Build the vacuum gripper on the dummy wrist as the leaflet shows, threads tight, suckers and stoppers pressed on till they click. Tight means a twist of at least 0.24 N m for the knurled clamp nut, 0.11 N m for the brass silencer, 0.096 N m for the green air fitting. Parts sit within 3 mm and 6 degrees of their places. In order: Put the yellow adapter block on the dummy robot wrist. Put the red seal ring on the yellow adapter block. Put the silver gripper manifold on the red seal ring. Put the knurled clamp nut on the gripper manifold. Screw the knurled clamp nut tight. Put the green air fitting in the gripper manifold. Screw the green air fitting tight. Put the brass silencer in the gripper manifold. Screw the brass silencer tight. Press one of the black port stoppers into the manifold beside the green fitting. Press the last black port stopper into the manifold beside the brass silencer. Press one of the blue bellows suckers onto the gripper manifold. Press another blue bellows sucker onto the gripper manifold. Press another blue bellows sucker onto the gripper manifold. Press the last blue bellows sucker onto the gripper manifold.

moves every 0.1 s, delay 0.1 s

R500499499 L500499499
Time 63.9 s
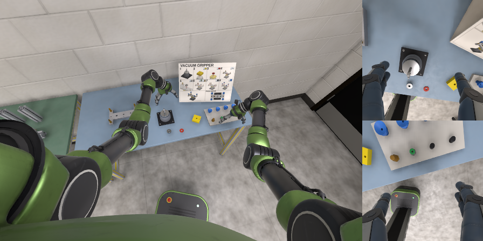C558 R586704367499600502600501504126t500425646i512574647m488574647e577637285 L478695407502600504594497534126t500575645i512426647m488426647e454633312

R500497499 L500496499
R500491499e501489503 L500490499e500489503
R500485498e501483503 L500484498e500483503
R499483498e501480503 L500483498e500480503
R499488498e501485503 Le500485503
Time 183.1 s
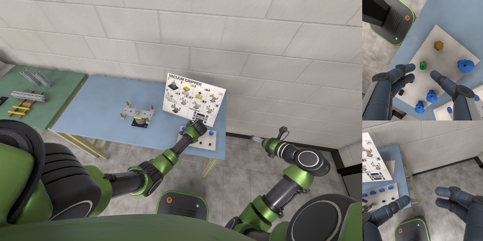C558 R602660315523580556593499462044t500469629i512530631m488530631e551656223 L520724348503600492466508594030t500524645i512477646m488477647e468652272

hold
L500508500500501500500
L500517500500502500500
L500523500
L500523500
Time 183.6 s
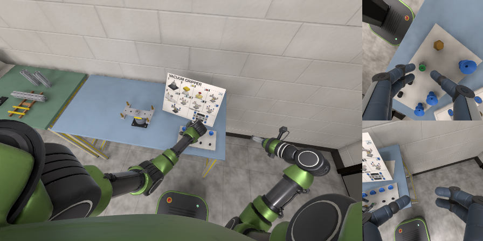C558 R602660315523580556593499462044t500469629i512530631m488530631e551656223 L520727349503600492467508594030t500524645i512477646m488477647e469652272

L500522499
L499519499
L499513499
hold
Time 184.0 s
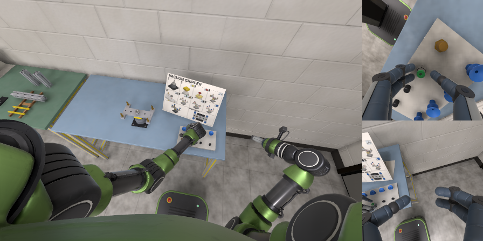C558 R602660315523580556593499462044t500469629i512530631m488530631e551656223 L520734349502600492468509594030t500524645i512477646m488477647e470652274

hold
Lt500496500i500504500m500505500
Lt500495500i500505500
Lm500505500
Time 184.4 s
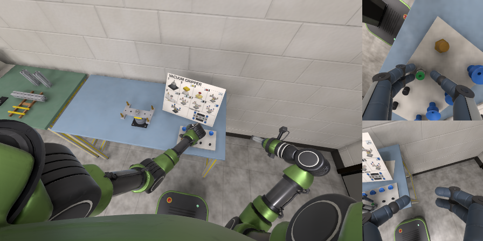C558 R602660315523580556593499462044t500469629i512530631m488530631e551656223 L520735349503600492468508594027t500523645i512479646m488479647e470651274

Lt500495500i500505500m500505500
Lt500495500i500505500m500505500
Lt500495500i500505500m500505500
Lt500495500i500505500m500506500
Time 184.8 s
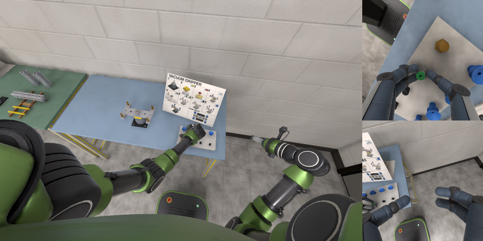C558 R602660315523580556593499462044t500469629i512530631m488530631e551656223 L520735349503600492468508594015t500517645i512484647m488484647e470651274

Lt500499500i500501500m500502500
Lt500496498i500503498m500504498
Lt500492496i500506497m500507496
Lt500489495i500509496m500509496
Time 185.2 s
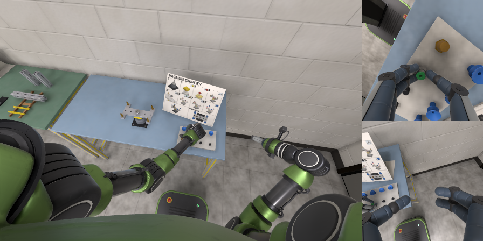C558 R602660315523580556593499462044t500469629i512530631m488530631e551656223 L520735349503600492468508594013t500515645i512485647m488485647e470651274

Lt500490496i500508497
hold
hold
L499488499500499500500
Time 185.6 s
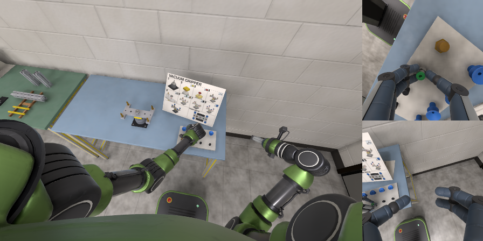C558 R602660315523580556593499462044t500469629i512530631m488530631e551656223 L520735349503600492468508594011t500514645i512485646m488486646e470651274

L498477500500496500500
L495471504500486499500
L491474507499474499500
L488480511499463500500
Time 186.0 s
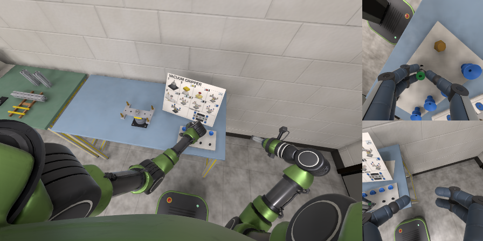C558 R602660315523580556593499462044t500469629i512530631m488530631e551656223 L520729349504600492461509592011t500514645i512485646m488486646e470652273

L486484514499457500500
L483486517500455501500
L481488518500454501500
L480488519500454501500
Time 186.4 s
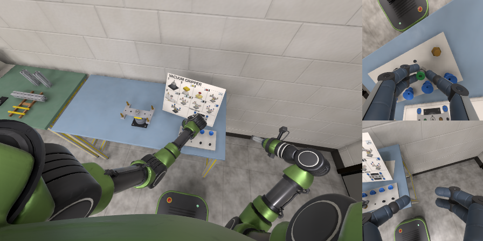C558 R602660315523580556593499462044t500469629i512530631m488530631e551656223 L515724354507600494424510565011t500514645i512485646m488486646e472650278

L479489519500454500500
L478490519499454500500
L478491520499454500500
L478493521499454501500
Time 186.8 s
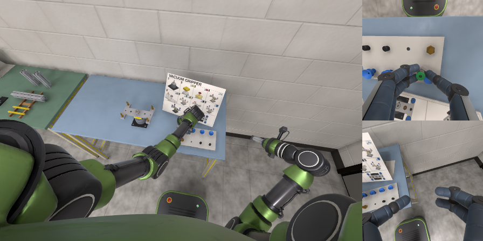C558 R602660315523580556593499462044t500469629i512530631m488530631e551656223 L509721360510600498402510519011t500514645i512485646m488486646e474646286

L478495521500454501500
L477497521500454500500
L477498520500453500500
L476499520500453500500
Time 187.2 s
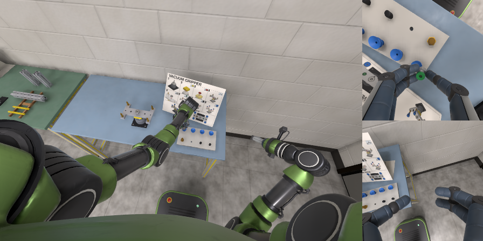C558 R602660315523580556593499462044t500469629i512530631m488530631e551656223 L502719367509600503405510469011t500514645i512485646m488486646e475641296

L476499519500453500500
L476499519500454500500
L476498518500454500500
L476496517500454500500
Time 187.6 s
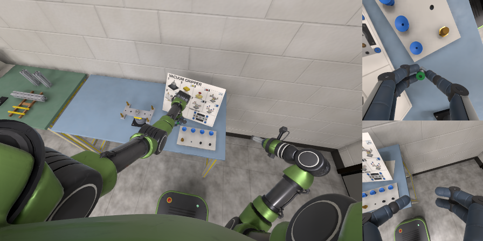C558 R602660315523580556593499462044t500469629i512530631m488530631e551656223 L495719374507600507433510426011t500514645i512485646m488486646e473635306

L475494515500454500500
L475492514500454499500
L475491513500454499500
L475489511500453499500
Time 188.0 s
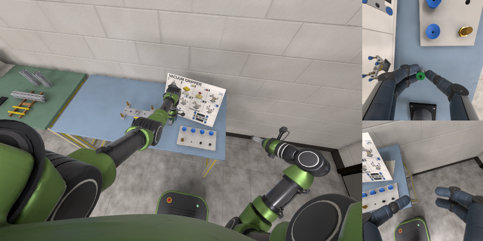C558 R602660314523580556593499462044t500469629i512530631m488530631e551656223 L488718379502599510477510403011t500514645i512485646m488486646e468631312

L474487510499453500500
L474486509499453500500
L473484509499454500500
L473483508499454499500
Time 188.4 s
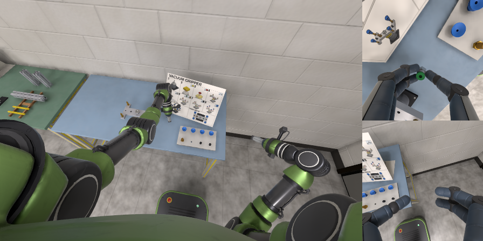C558 R602660314523580556593499462044t500469629i512530631m488530631e551656223 L480714383497600509528510405011t500514645i512485646m488486646e462631313

L473482508500454499500
L473482506500454499500
L473482506500454500500
L473482506500454500500
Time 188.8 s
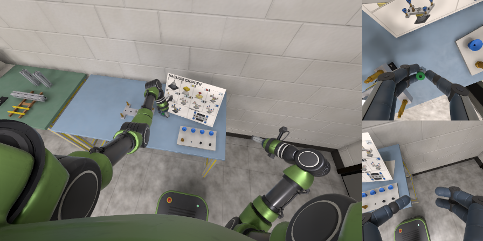C558 R602660314523580556593499462044t500469629i512530631m488530631e551656223 L471709386494600507571509430011t500514645i512485646m488486646e456635310

L473482506500453500500
L473483505500453500500
L473484505500453500500
L473486505500454500500
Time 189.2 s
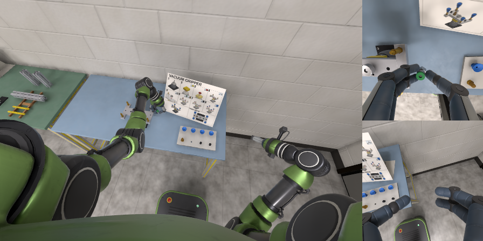C558 R602660315523580556593499462044t500469629i512530631m488530631e551656223 L463704388491600503596509475011t500514645i512485646m488486646e451639306

L473487505500454500500
L474490504500454500500
L473492504500454500500
L474495503500454500500
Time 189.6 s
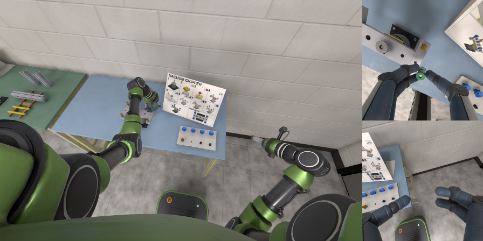C558 R602660315523580556593499462044t500469629i512530631m488530631e551656223 L454700390491600497596509525011t500514645i512485646m488486646e447642301

L474496503501453500500
L475498503501453500500
L476500503501454500500
L478502503501454500500
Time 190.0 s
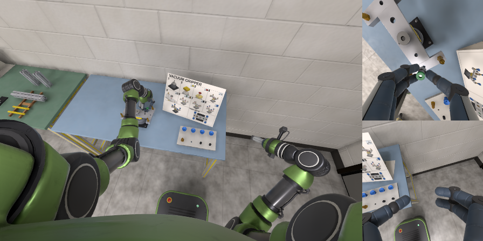C558 R602660315523580556593499462044t500469629i512530631m488530631e551656223 L446699391494600493572509569011t500514645i512485646m488486646e445644297

L480504503501455500500
L484508502500459500500
L488511502501466500500
L493515501501477500500
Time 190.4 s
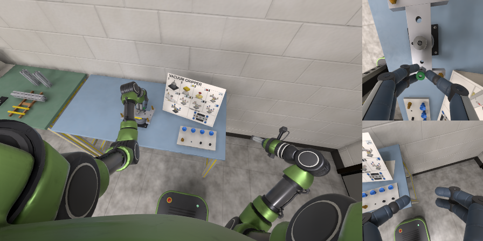C558 R602660315523580556593499462044t500469629i512530631m488530631e551656223 L440701393498600491532509594011t500514645i512485646m488486646e445645295

L496516500501487501500
L499512500
L500507499
hold
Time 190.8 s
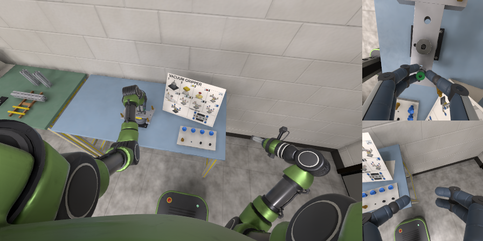C558 R602660315523580556593499462044t500469629i512530631m488530631e551656223 L438706393499600491516509598011t500514645i512485646m488486646e445646294

L500500499500500500500
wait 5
L500499498
hold
hold
hold
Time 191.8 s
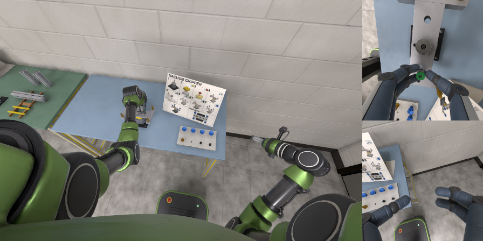C558 R602660315523580556593499462044t500469629i512530631m488530631e551656223 L438706393499600491516509598011t500514645i512485646m488486646e445646294

L501500497
L501501495499500501500
L501502495
L500503497
L500504498
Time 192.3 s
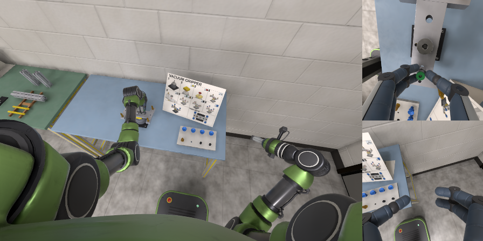C558 R602660315523580556593499462044t500469629i512530631m488530631e551656223 L439707392498600491516509598011t500514645i512485646m488486646e446646294

L500505499
L500506499
L500507499
L500505499
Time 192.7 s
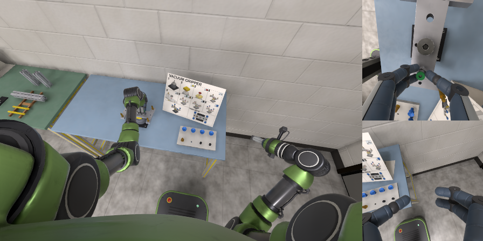C558 R602660315523580556593499462044t500469629i512530631m488530631e551656223 L439708392498600490516510598011t500514645i512485646m488486646e446646294

L500503499
hold
hold
hold
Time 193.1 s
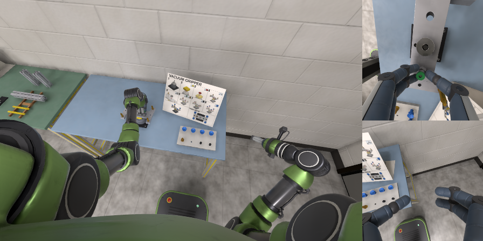C558 R602660315523580556593499462044t500469629i512530631m488530631e551656223 L439710392498600490516510598011t500514645i512485646m488486646e446646294

L500500499
L500500499500502500500
L500500499501511500500
L501500499500524500500
L501500498500543500500
L501500497500559500500
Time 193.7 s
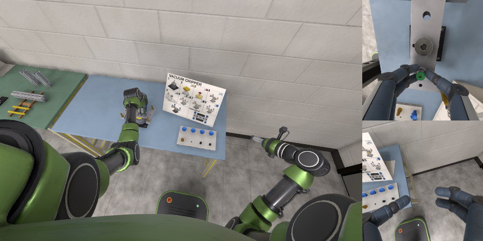C558 R602660315523580556593499462044t500469629i512530631m488530631e551656223 L439710392497600491525510596011t500514645i512486646m488486646e445646294

L501500497500569500500
L501500497501574499500
L501500497500576499500
L500500496500577498500
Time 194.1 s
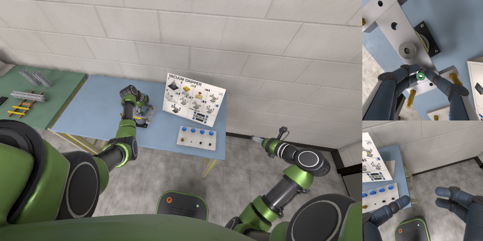C558 R602660315523580556593499462044t500469629i512530631m488530631e551656223 L439710391490599495580511559011t500514645i512486646m488486646e442643299

L499500496500577499500
L499500497499576499500
L498500497499576499500
L498500497499576499500
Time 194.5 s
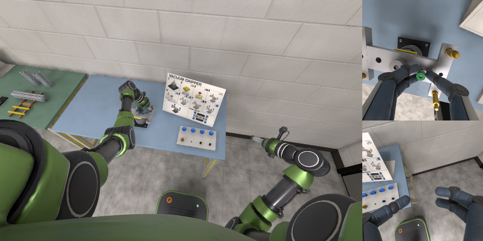C558 R602660315523580556593499462044t500469629i512530631m488530631e551656223 L439710391490599504597511480011t500515645i512486646m488486646e440636309

L497500497499576500500
L497500498499576500500
L497500498499577501500
L496500499499577501500
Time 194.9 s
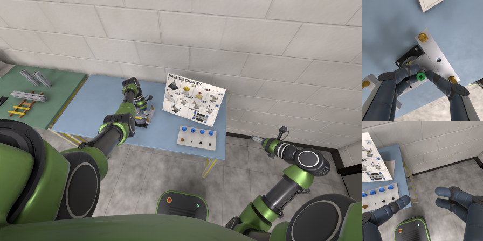C558 R602660315523580556593499462044t500469629i512530631m488530631e551656223 L439710391496599510551511415011t500515645i512486646m488487646e442628318

L497500499499577502500
L497500500499576502500
L497500500500576502500
L497500501500577502500
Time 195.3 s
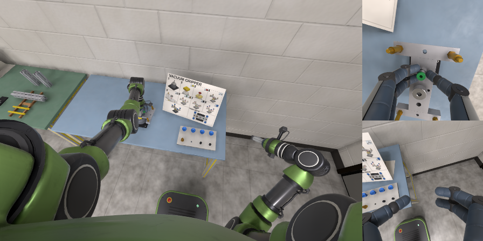C558 R602660315523580556593499462044t500469629i512530631m488530631e551656223 L438710391505599510471511405011t500515645i512487646m488487646e446626320

L497500501500577502500
L498500502500577502500
L499500502501577502500
L499500502501577502500
